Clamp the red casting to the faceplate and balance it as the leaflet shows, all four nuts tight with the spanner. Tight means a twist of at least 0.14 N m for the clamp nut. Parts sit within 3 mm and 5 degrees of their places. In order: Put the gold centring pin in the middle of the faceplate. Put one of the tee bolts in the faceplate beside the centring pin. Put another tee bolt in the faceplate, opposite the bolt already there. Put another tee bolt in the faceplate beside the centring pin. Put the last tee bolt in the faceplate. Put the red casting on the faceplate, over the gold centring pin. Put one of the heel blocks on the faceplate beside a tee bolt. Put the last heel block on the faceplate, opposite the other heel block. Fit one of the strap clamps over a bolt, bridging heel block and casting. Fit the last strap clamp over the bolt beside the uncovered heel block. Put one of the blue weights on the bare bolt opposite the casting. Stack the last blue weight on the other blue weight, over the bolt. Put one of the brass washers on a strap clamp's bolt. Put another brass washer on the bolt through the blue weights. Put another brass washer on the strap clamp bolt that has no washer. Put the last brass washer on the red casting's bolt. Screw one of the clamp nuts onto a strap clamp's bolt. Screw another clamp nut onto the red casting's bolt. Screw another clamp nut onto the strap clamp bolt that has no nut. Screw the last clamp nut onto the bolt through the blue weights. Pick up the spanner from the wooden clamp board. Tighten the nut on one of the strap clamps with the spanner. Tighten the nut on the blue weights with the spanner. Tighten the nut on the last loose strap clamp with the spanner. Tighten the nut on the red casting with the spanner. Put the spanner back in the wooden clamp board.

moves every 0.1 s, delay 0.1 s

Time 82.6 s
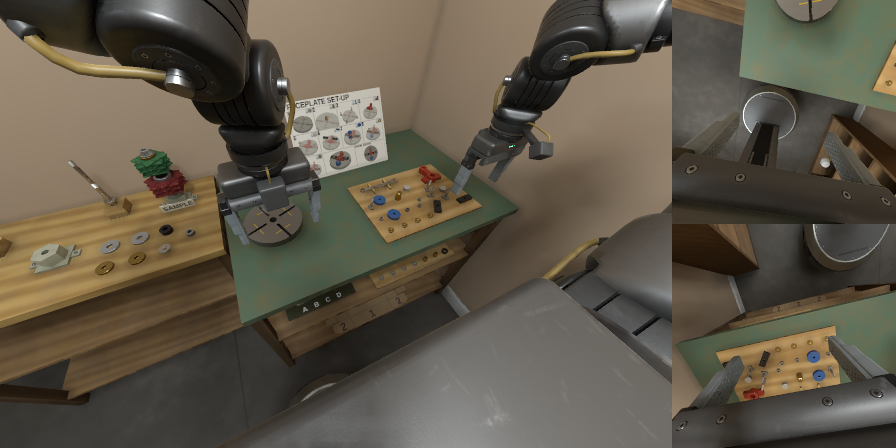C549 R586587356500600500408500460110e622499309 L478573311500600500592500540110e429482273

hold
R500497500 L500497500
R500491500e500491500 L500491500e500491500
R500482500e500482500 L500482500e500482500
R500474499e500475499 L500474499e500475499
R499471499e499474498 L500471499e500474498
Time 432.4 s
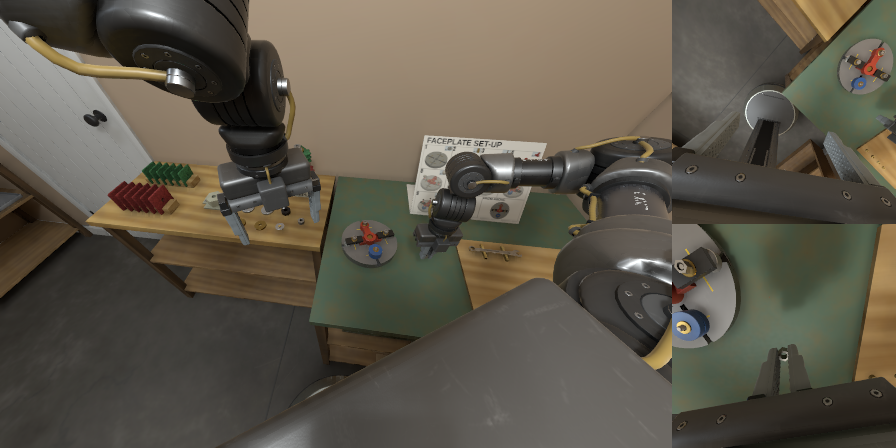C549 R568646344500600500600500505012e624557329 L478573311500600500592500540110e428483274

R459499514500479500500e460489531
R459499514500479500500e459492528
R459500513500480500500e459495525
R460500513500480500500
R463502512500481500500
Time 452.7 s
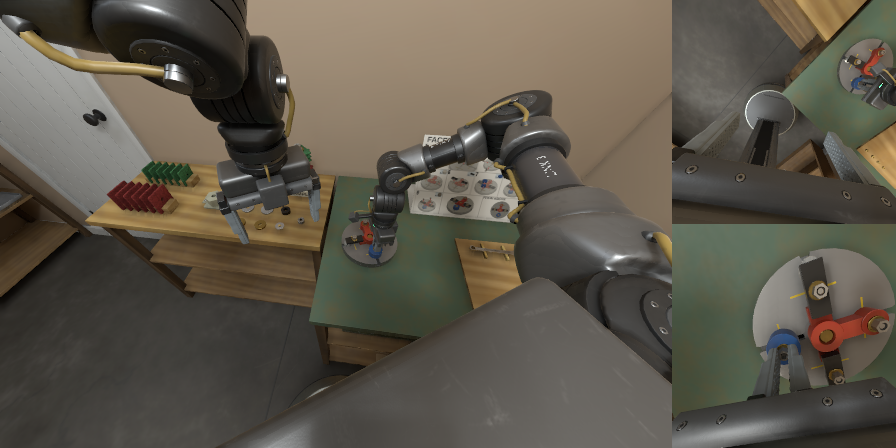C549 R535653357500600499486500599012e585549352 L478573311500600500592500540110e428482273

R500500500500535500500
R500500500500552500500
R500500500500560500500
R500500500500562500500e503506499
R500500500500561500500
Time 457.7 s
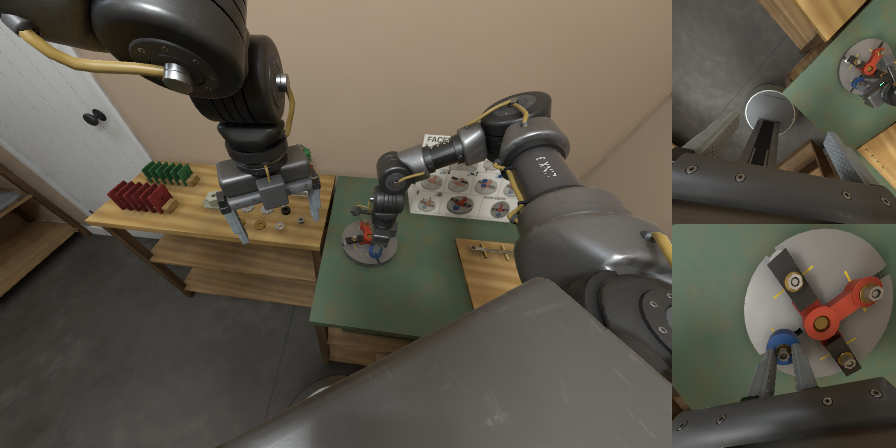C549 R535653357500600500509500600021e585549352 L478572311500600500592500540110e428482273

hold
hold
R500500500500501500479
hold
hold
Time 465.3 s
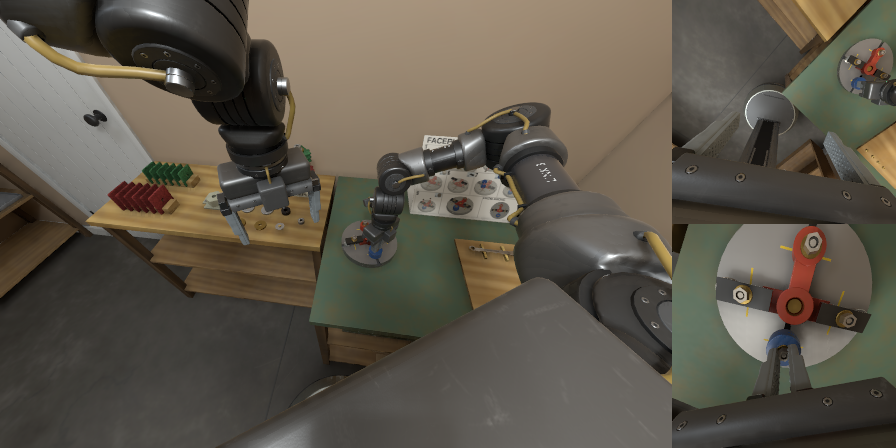C549 R535654357500600500583500556013e587554351 L478573311500600500592500540110e428483274

R501500500500555500500e503503499
R501500500500555500500
R501500500500556499500
R500500500500555499500
R500500500500555499500
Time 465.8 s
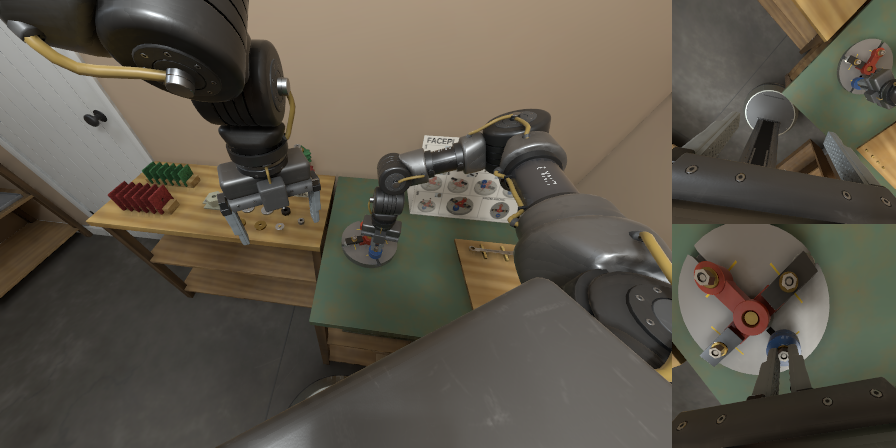C549 R535654357500600500593500464013e588556351 L478573311500600500592500540110e428483274

R500500499500556500500e502505499
R501500499500556500500
R501500499500556500500
R500500500500555499500e499504500
R500500500500555499500
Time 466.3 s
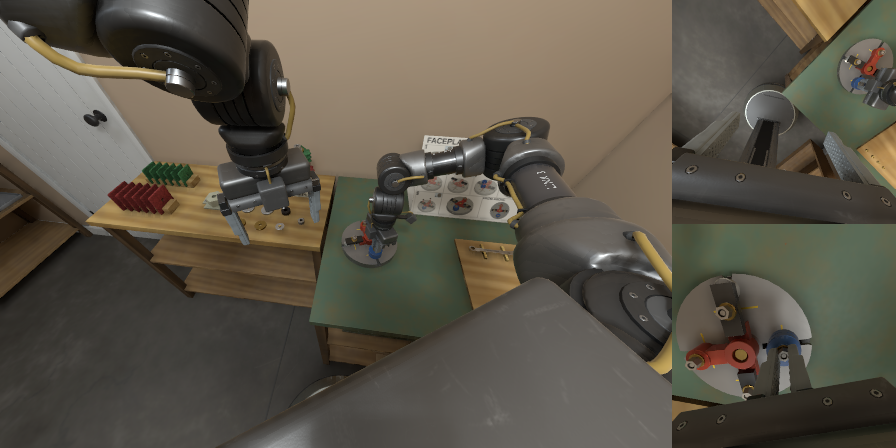C549 R535654357500600500525500403013e589559350 L478573311500600500592500540110e428483274

R500500500500556500500
R501500500500545500500
R501500500500524500500
hold
hold
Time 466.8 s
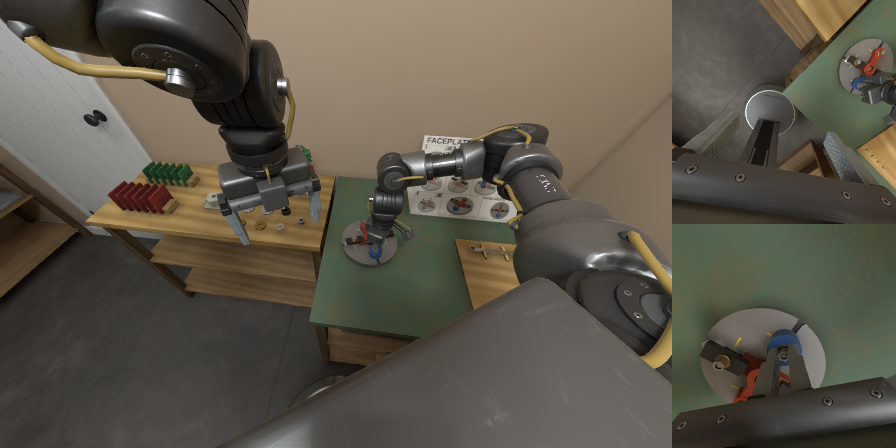C549 R535654357500600499451500413013e590562350 L478573311500600500592500540110e428483274

hold
R500500499500510500500
R500500499500520500500e498498501
R500500499500526500500
R500500499500526500500
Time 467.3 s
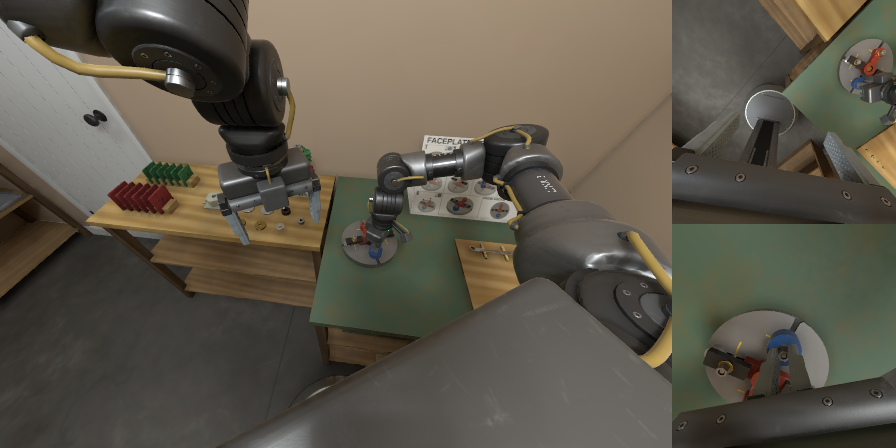C549 R535654357500600500439500421013e590561350 L478573311500600500592500540110e428483274

R500500499500526500500
R500500499500526500500
R501500499500526500500
R501500499500526500500
R501500499500526500500
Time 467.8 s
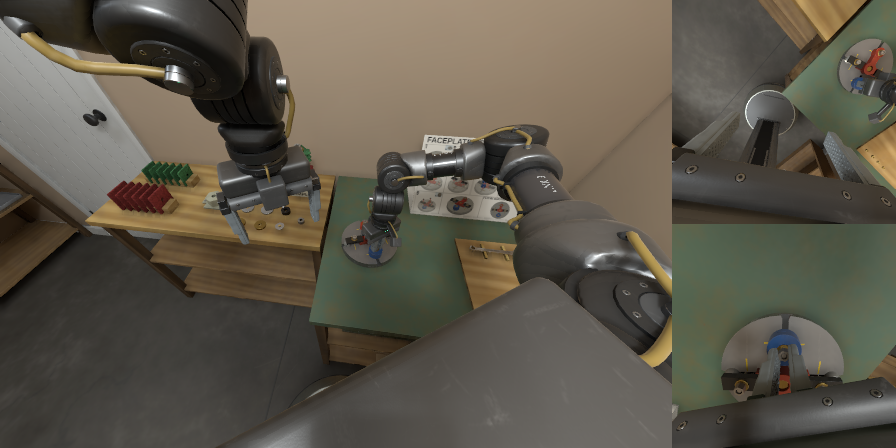C549 R535654357500600500413500451013e590562349 L478573311500600500592500540110e428483273

R501500499500525500500
R501500499500517500500
hold
hold
hold
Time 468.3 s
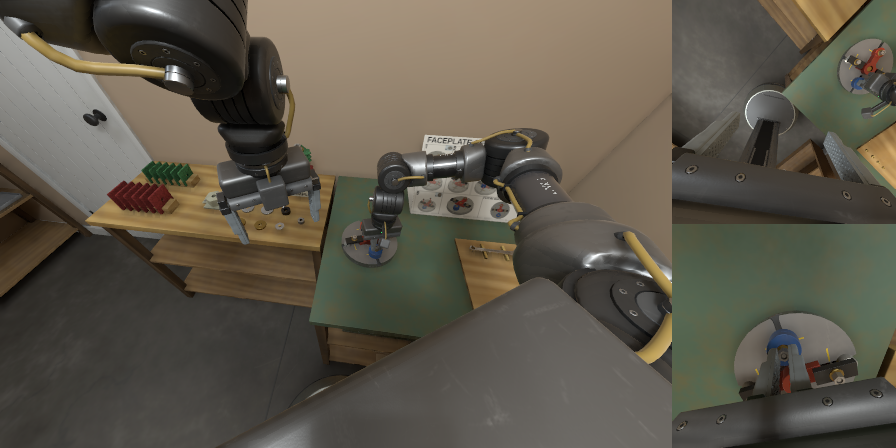C549 R535654357500600500401500486013e590563349 L478573311500600500592500540110e428483273

R501500499500500500510
R501500499500500500508
hold
R500499500
R499499500500487500500
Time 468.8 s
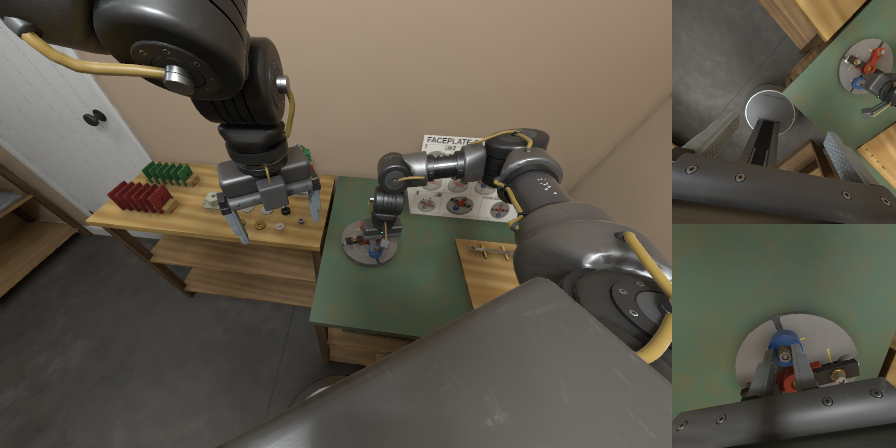C549 R535654356500600500401500487021e590563349 L478573311500600500592500540110e428483274

R499499500500465500500e496493502
R499500500500447499500
R500500500500440500500
R500500500500439500500
R500499500500439500500
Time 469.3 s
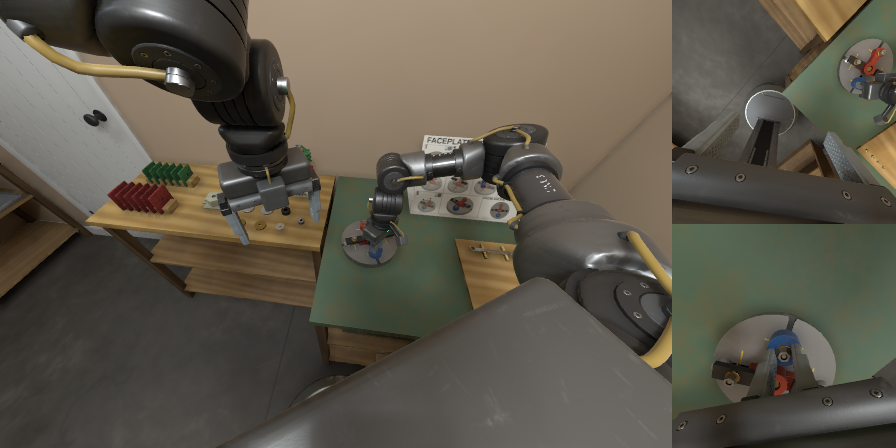C549 R535654357500600500434500425021e590562350 L478573311500600500592500540110e428483274

R499499500500438500500e497491502
R499500500500439500500
R500500500500439500500
R500500499500439500500
R500499500500452500500
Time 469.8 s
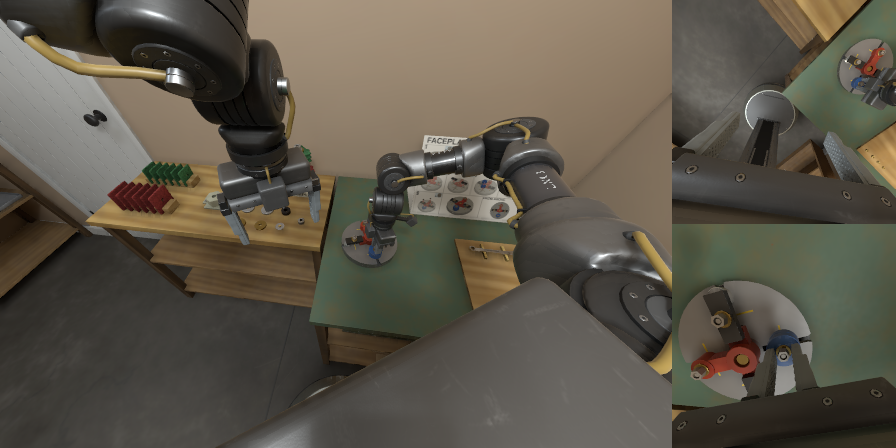C549 R535654357500600500522500402021e589559350 L478573311500600500592500540110e428483274

R500499500500474500500
R500500500
hold
R500500500500500500497
R500500500500500500496
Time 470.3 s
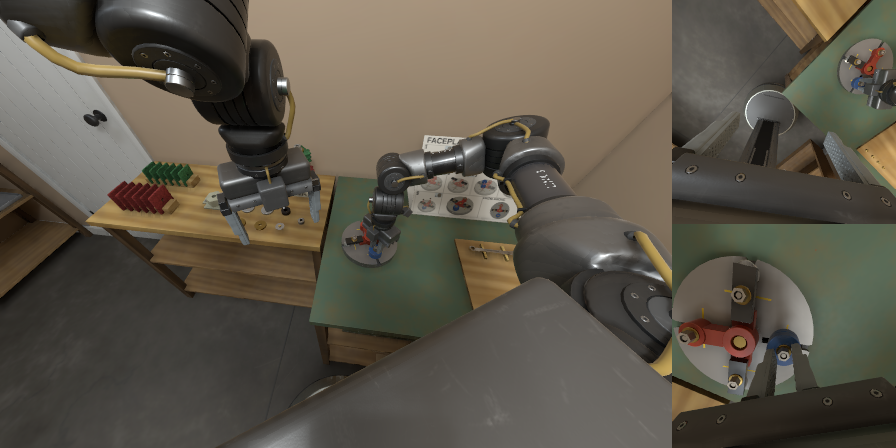C549 R535654357500600500561500421021e588558350 L478573311500600500592500540110e428483274

hold
R500500500500501500497
hold
R500500500500500500497
hold
hold
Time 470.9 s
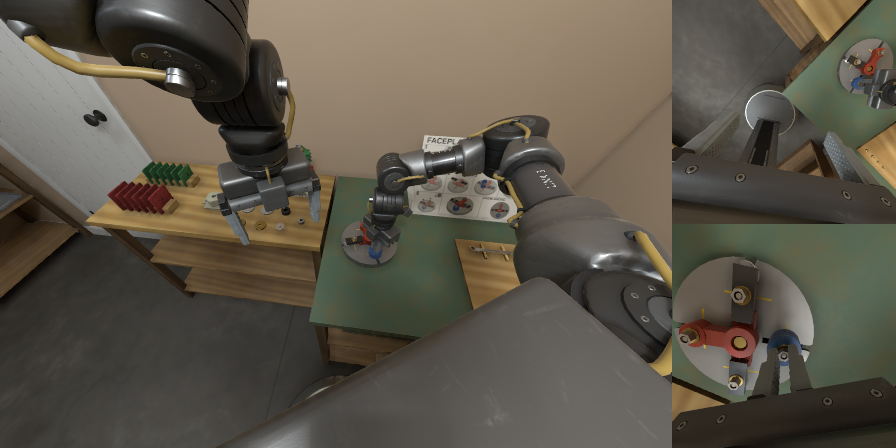C549 R535654357500600500561500421013e589558350 L478573311500600500592500540110e428483274

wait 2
R500500499500511500500
R500500499500521500500e501498500
R500500499500527500500
R500500499500526500500
R500500500500491500500
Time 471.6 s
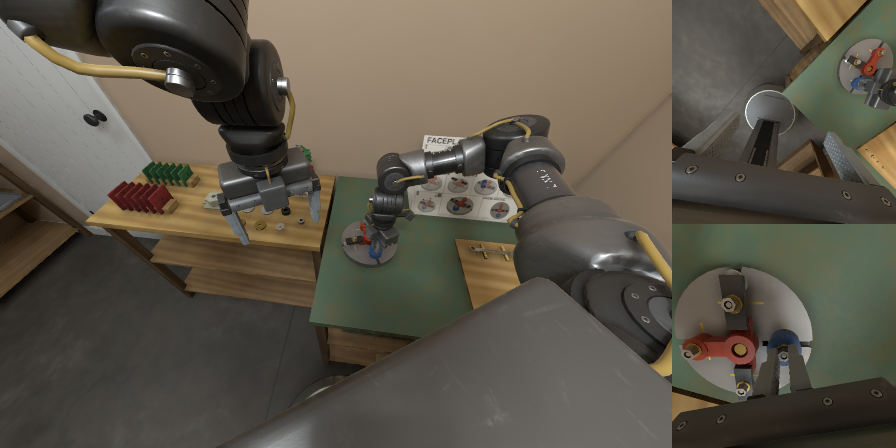C549 R535654357500600500542500409013e588558350 L478573311500600500592500540110e428483274

hold
hold
hold
hold
R500500500500500500511
hold
